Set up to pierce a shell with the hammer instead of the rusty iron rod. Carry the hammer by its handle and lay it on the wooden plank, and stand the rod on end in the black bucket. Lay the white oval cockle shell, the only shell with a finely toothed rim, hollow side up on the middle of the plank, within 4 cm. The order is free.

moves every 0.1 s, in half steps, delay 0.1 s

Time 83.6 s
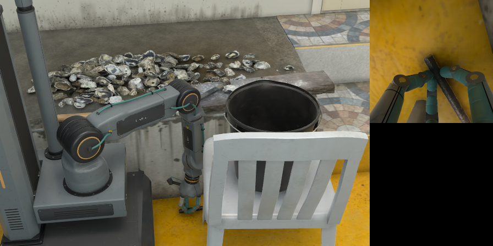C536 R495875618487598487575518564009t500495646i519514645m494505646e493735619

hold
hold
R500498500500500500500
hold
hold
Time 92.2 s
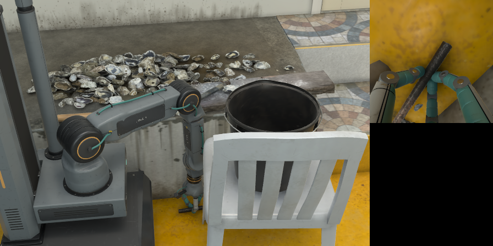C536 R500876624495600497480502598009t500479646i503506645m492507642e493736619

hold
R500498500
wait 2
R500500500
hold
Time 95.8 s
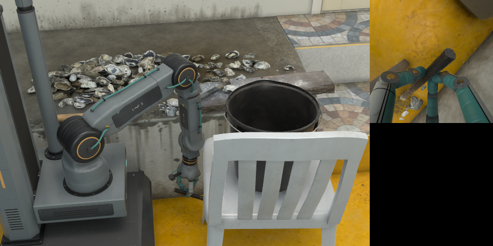C536 R495848618492599494479504598009t500480646i502507645m493507643e491708615

hold
hold
hold
R500482500
R500466500
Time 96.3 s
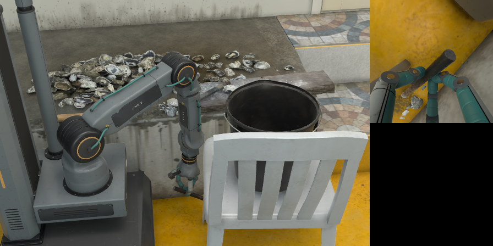C536 R494846618492599493479505598009t500480646i502507645m493507643e490706615

R500454498
R498448498
R498448498
R498446498
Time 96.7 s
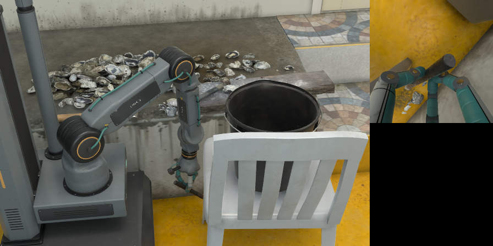C536 R494840618492599494479505598009t500480646i502507645m493507643e489701614

R498446500502500498500
R498446500
R498448498
R498448498
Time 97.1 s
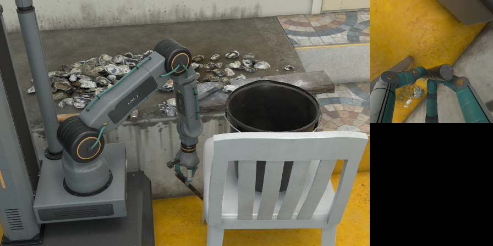C536 R494831618492600494479504598008t500480646i502507645m493505642e486693612

R498446498
R498446498
R498446498
R498446498
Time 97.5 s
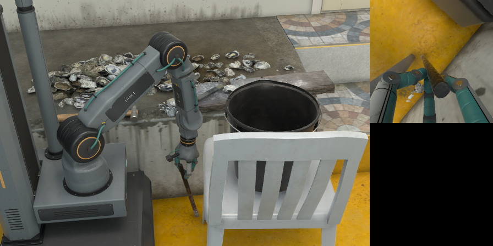C536 R494823618492600495479504598001t500488643i496506642m495496638e482685610

R496454498t500520488i479479476m520495486
R498460500t500493504i509497504m492512508
R498472500t500497504i507496504m496510508
hold
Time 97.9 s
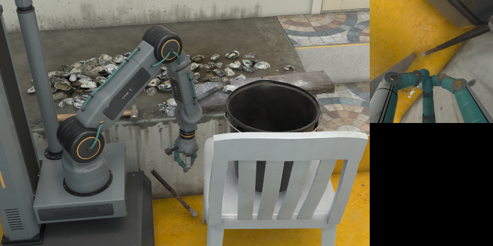C536 R493815617493600494479504598003t500486645i499507644m494497640e479678607

Rt500502501m500506504
Rt500505500i499498500m503500501
Rt500505500m504498500
Rt500505500m505498500
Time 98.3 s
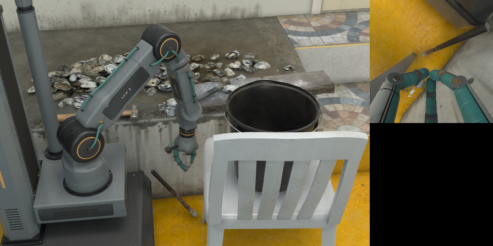C536 R493814618492600494479504598003t500488646i505503647m491505647e478677607

R498500500502494500500t500491500i513508499m491506499
R496500500502482500500t500480500i523513499m480512499
R492502499504470498500t500477499i524514499m478513499
R490502499504464498500t500483500i517510500
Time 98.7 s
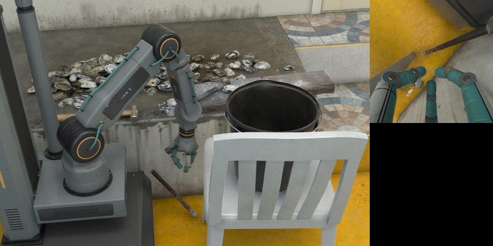C536 R493814618493600495474503596028t500476647i518510647m481511647e478677607

R490502499504460498500t500492500
R490502499504460500500
R490502499504458500500
R490502499504458498500
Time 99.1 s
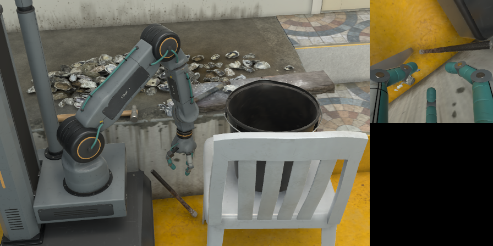C536 R491815618494600496452501588054t500465647i530518647m470517646e477677607

R490502499504458498500
R490502499504460498500
R488504499504460498500
R488504499504460498500
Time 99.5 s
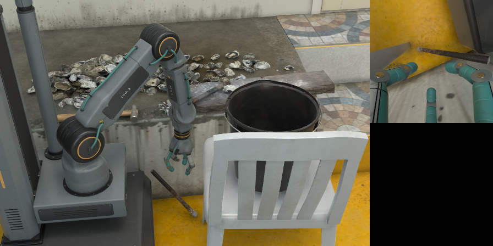C536 R490816617496600497432500574055t500465647i531518647m469518646e477677608

R490504499504458498500
R490502499504458498500
R490502499502458498500
R490502499502460498500
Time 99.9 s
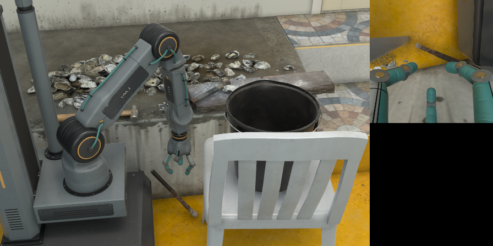C536 R488817617498600498416499555055t500465647i531518647m469518646e476677608

R490502501502460498500
R488502499502460498500
R488502499502460498500
R490502499502460498500
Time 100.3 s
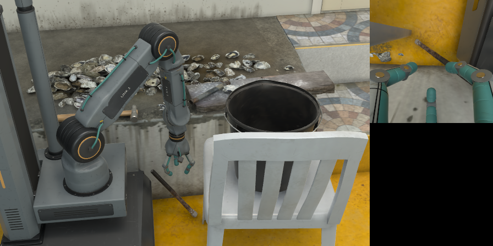C536 R486817617499600499406500534055t500465647i531518647m469518646e476677609

R492502499502468498500
R494502499502480498500
hold
hold
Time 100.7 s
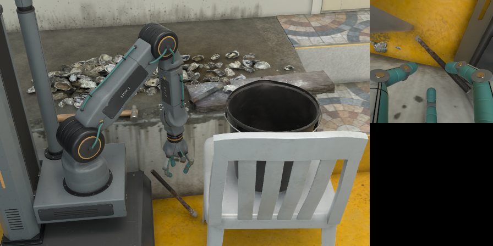C536 R485818617500600500401500517055t500465647i531518647m469518646e475677610

R500498500
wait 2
R490510501
R478524502
R468536503
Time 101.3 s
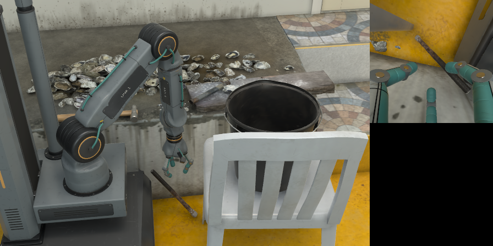C536 R484819618500600500401500517055t500465647i531518647m469518646e475678610

R463542507500500500500
R461544507
R465546505
R472546504
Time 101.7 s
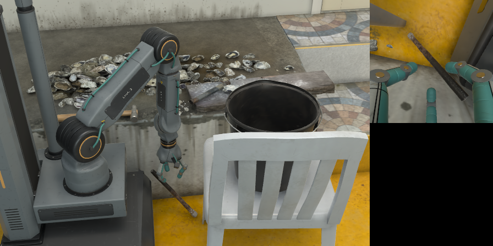C536 R478826619500600500401500517055t500465647i531518647m469518646e476684616

R478544502
R486542503
R490536501
R496524500
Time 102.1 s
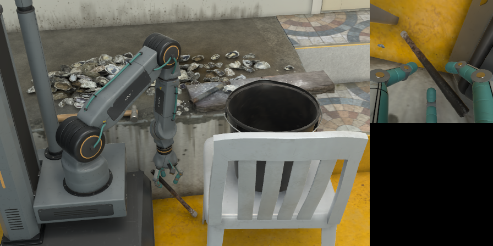C536 R474834619500600500401500516055t500465647i531518647m469518646e477692622

R498512500
hold
hold
hold
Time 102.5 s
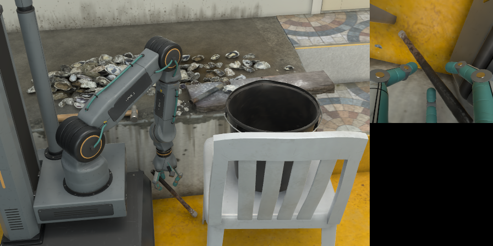C536 R474836619500600500401500517055t500465647i531518647m469518646e478695623

R498504500t500505500i496498500m504498500
R498512502t500512500i490494500m510494500
R498516502t500512500i490494500m510494500
R498514502t500513500i489494500m510494500
Rt500513500i489494500m510494500
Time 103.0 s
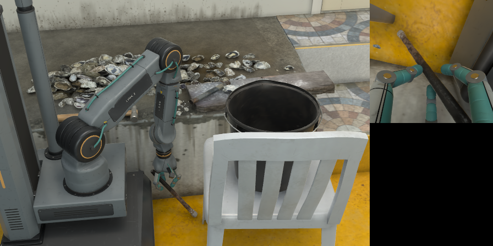C536 R474839620500600500401500517034t500476647i522513647m478513647e478697624

Rt500508500i489494500m510494500
Rt500503498i497498498m503499498
Rt500505496i497498496m503498496
Rm503498496
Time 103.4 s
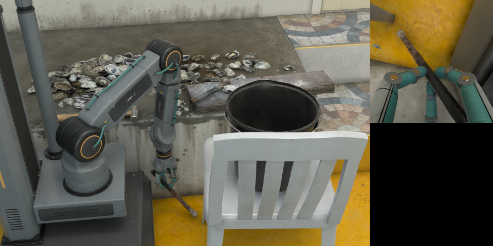C536 R474839620500600500401500517019t500481647i514508646m485509646e479698624

Rt500512497i492496497m509495497
R498498500t500512496i491495497m510495497
Rt500513496i491495497m510494496
Ri489494495m511493494
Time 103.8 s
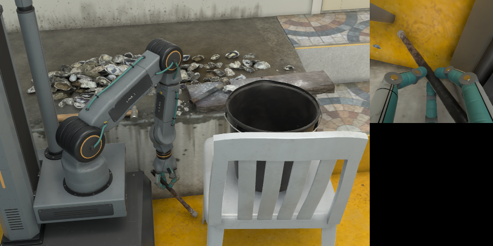C536 R474839620500600500401500517016t500483647i513507646m486508646e479698624

Rt500514494i488493494m512492493
Rm513492493
Rt500515493i487493493m514491492
Rt500516492i486492492m515491491
Rt500517492i485492491m516490491
Rt500518492i483491491m517489490
Rt500518491i483490490m518489489
Rt500519490i482490489m519488488
Rt500520490i481490488m520488487
Rt500521489i480489487m521487486
Ri479489486m522486485
R500496498t500522488i478488485
R508492497t500523488i477488485m523485484
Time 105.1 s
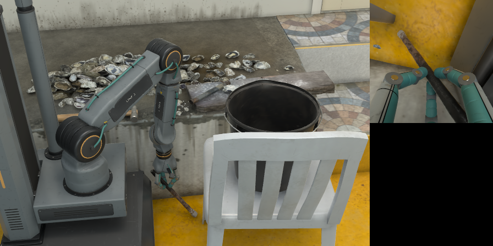C536 R474839620501600500401501517015t500484647i512507646m486508646e478698625

R516486495t500523487i476487483m525485482
R524480496t500523487i476486482m526484481
R527478494i475485481m527483479
R527476494t500522487i474485480m528482478
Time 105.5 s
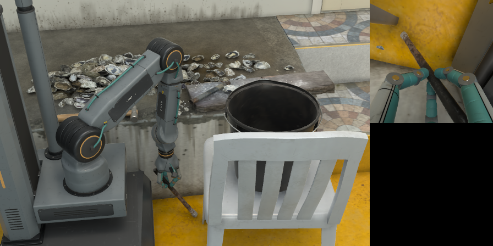C536 R477837619500600500401500517013t500487646i512507645m486508646e479696623

R527478494t500522487i473485480m529482477
R529478494t500523486i472485479m530482476
R531478495t500523486m531481475
R533480495t500524486i471486478m532481474
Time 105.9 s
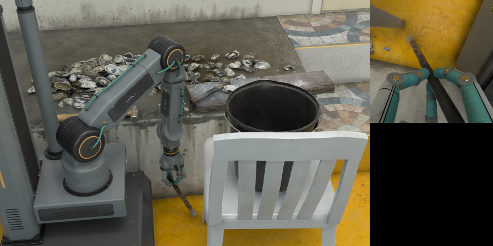C536 R482834618500600500401500517012t500487646i511506645m486508646e481693619

R533480493t500524485i470486477m533481473
R533480495i469486476m533480472
R531478495
R527476494
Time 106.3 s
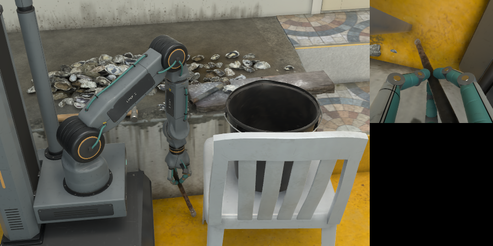C536 R487831617500600500401500517011t500489645i511506645m486508646e483690614

R520472496
R516470497i469487476m534480471
R512468497
R508470499
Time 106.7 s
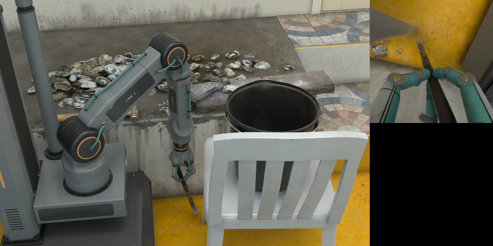C536 R491828617500600500401500517010t500489645i511506645m486508646e483687611

R506474499i468488476m534481471
hold
hold
hold
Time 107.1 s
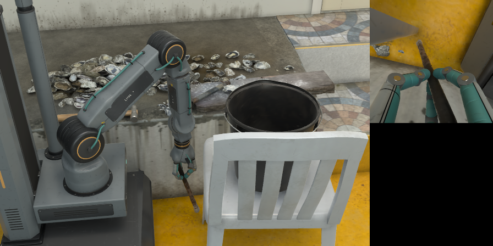C536 R492824617500600500401500517010t500489645i511506645m486508646e482684610

hold
R500492500t499522486i468489476m533481472
R500484500e498488498
R500474500e498476498
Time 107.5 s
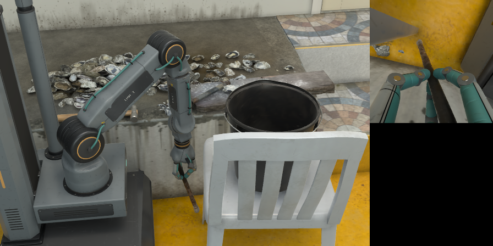C536 R492824617500600500401500517010t500489645i511506645m486508646e482684609

R500464500e500466500
R500452500e500454500
R500442500e498444498
R500432498t499521487i468490476m534481471e494434496
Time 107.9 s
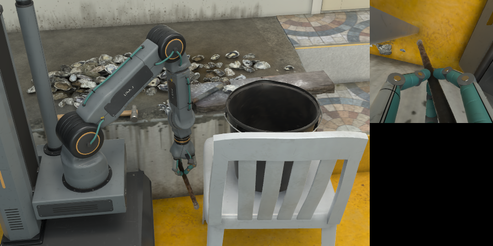C536 R492818617500600500401500517010t500489645i511506645m486508646e481679609

R500428498e493432493
R500432498e494436496
R500438500e498442498
R500442500e500444500
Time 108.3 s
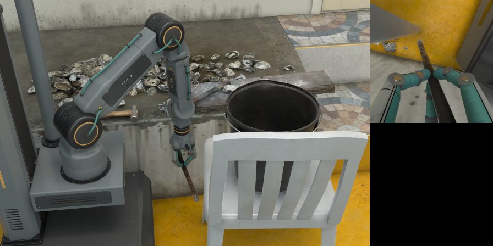C536 R492807617500600500401500517010t500489645i511507645m486508646e481668609

R500442500t499520487i467490476e500444500
R500440500e498442500
R500442500e500444500
R500440498t499520488m535481470e500442500
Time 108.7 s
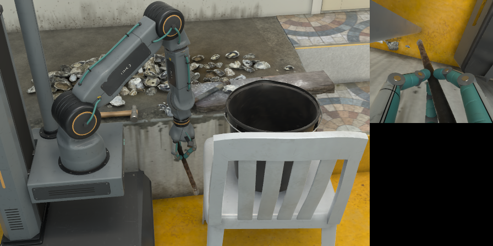C536 R492798617500600500401500517010t500489645i511507645m486508646e481659609

R500438498e498440498
R500438498e498442498
R500440500t499519489i467491476e498442498
R500444500e500446500
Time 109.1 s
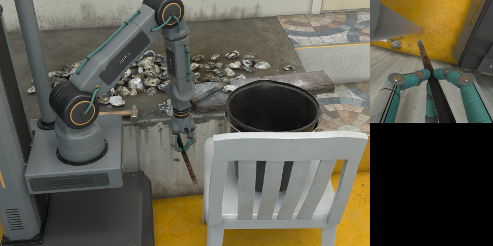C536 R492789617500600500401500517010t500489645i511507645m486508646e481650609

R500440500e498444500
R500440500e498444500
R500440500e498442498
R498444498e500446500
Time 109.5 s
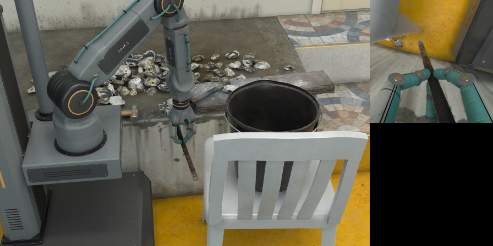C536 R492779617500600500401500517011t500489645i511507645m486508646e481640609

R500442498e500444500
R500440498t499518489i467491476m536482469e498442498
R500440500e498444498
R500446500e500448500
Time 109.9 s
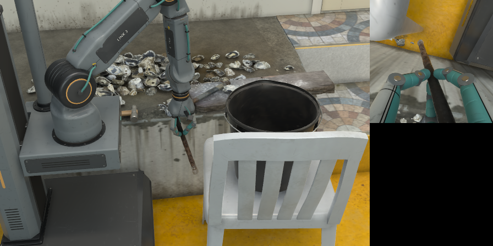C536 R492770617500600500401500517011t500489645i511507645m486508646e481631609

R498456500e506456504
R500468498e506472504
R500478498t499517490i467492476
hold
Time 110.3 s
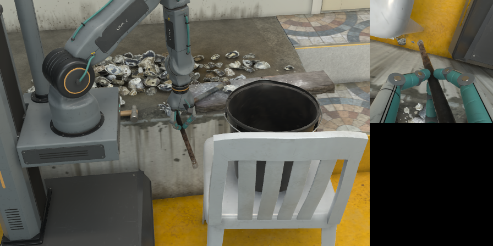C536 R492764617500600500401500517011t500489645i511507645m486508646e482624609

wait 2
R500494500
hold
Rt499516490i466493476m536482468
R498486498500502498500t499516490
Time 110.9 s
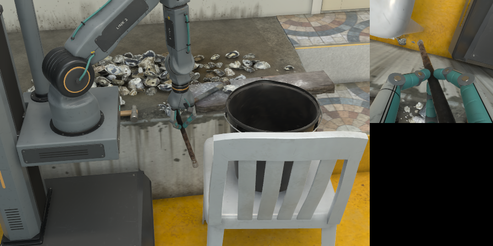C536 R492764617500600500401500517011t500489645i511507645m486508646e482623609

R498466498500508498500t499516491
R500438496500516500500
R500410496500526500500
R501390494500532500500t499516491m537482467
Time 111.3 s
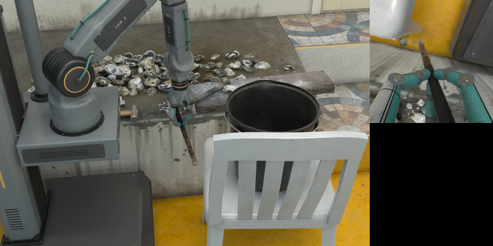C536 R492760616500600500402500520011t500489645i510507645m486508646e480619608

R499376492500536500500t499516491
R499370492500538500500t499515491
R499368492500538500500t499515491
R501370492500538500500t499515491
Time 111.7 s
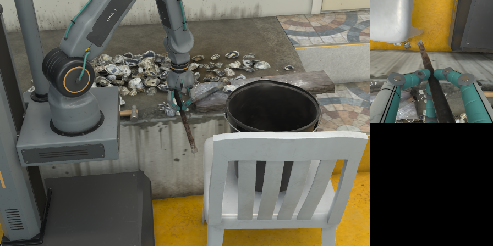C536 R492741616500600500408500539011t500489645i510507645m486508646e469604600

R501370492500538500500t499515491
R501370492500540500500t499515491
R499370492500538500500t498515492
R501370492500538500500t498515492
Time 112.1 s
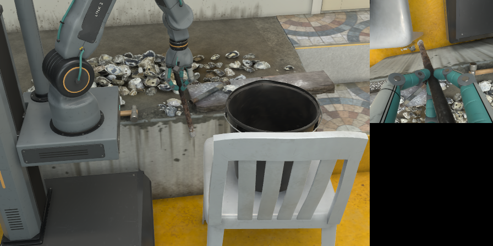C536 R492719614500600500419500559011t500489645i510507645m486508646e455591590

R503370492500538500500t498515492
R507370493500538500500t498515492
R513370491500536500500t498515491
R519370488498534500500t498515491m537483466
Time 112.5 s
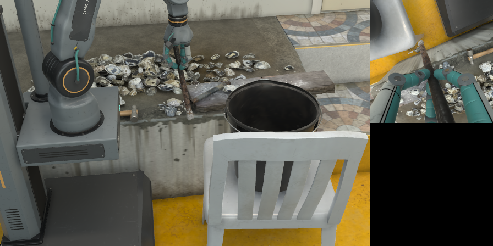C536 R492698613500600501435500576011t500489646i510507645m486508646e442583580

R525372486498534500500t498515491
R533376485498532500500t498514492
R542378481500530500500t498514492
R550382478500528500500t498514492
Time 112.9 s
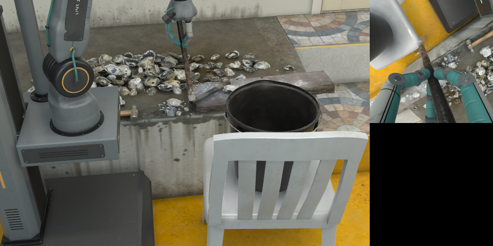C536 R496677611500600500451500587011t500489646i510507645m486508645e435580574

R556384477500526500500t498514492
R563392473500524500500t498514492i467492476
R571404468498522500500t498514492
R582420459498520498500t498514492m538483466
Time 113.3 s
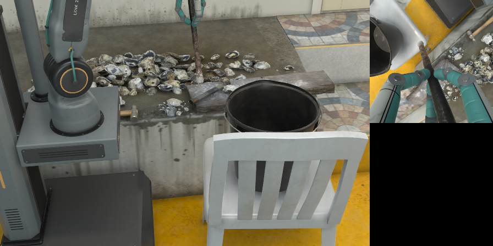C536 R505657607500600501466500594011t500489646i510507645m486508645e436580572

R590442452498516496500t498514492
R595460446500514496500t498514492
R597478442500512496500t498514492
R597490440500510496500t498514492m538484466
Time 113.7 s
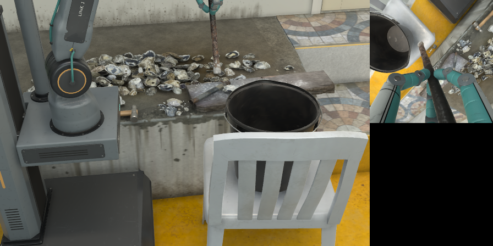C536 R519647600501600500476500597011t500489646i510507645m486508645e445583573

R597496440501510494500t498513492
R597496440501510494500t498513492
R597496440501510494500t498513493
R595502440501510494500t498513493
